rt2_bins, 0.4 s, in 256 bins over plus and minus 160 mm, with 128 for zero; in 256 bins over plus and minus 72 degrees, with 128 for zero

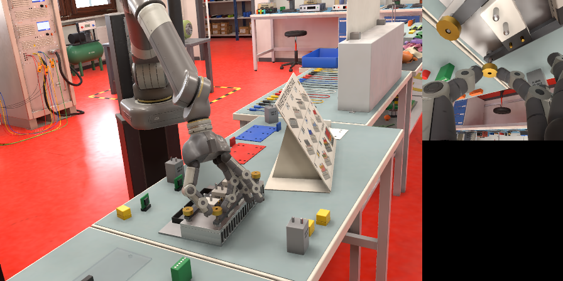R 748 -76 100, 41 -2 -91, 3 100 -1, 21, tips 0 -28 175, 30 94 177, 0 16 178, -30 95 176. Base. Camera 1642 -448 606, -87 36 -34, 41 91 -8

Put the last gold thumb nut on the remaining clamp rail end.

0 128 128 123 128 128 128 246 128 128 128 128 128 128 128 128 128 128 128 128 128 128 128
